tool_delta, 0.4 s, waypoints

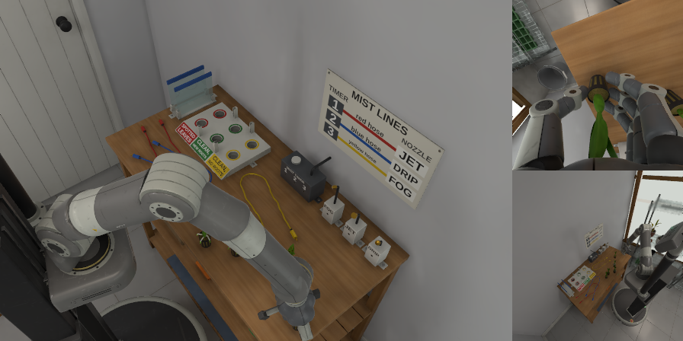R 121 1204 463, 13 99 5, -30 0 95, 33, tips 0 -28 176, 30 22 177, 0 28 179, -30 22 177. Camera 1258, 0 77 64, 100 0 0

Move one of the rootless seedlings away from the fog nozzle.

R502499507500500500485t500506499i500500500m500491498r500500500
